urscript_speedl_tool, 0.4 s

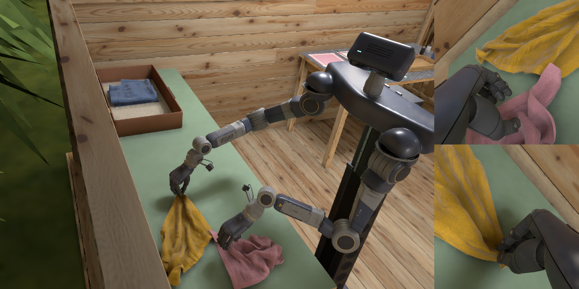R -66 1131 1215, 1 100 0, -80 1 -60, 0, tips 13 36 125, 22 50 126, 2 52 128, -13 47 122, -27 49 109. L 142 1102 939, 0 100 0, 92 0 38, 37, tips 15 -21 125, 21 -73 126, 4 -73 125, -13 -73 122, -28 -76 109. Base. Camera 1165, 5 58 82, 100 -9 0

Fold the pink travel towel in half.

speedl(in_tool([0.000, 0.000, 0.000, 0.00, 0.00, 0.00]), a=5) # right
rq_move(255) # right
set_thumb([0.000, 0.000, 0.000]) # right
set_index([0.000, 0.000, 0.000]) # right
set_middle([0.000, 0.000, 0.000]) # right
set_ring([0.000, 0.000, 0.000]) # right
set_little([0.000, 0.000, 0.000]) # right
speedl(in_tool([0.000, -0.001, 0.025, -0.01, 0.02, -0.02]), a=5) # left
rq_move(156) # left
set_thumb([0.000, 0.000, 0.000]) # left
set_index([0.000, 0.000, 0.000]) # left
set_middle([0.000, 0.000, 0.000]) # left
set_ring([0.000, 0.000, 0.000]) # left
set_little([0.000, 0.000, 0.000]) # left
set_base([0.000, 0.000, 0.000])
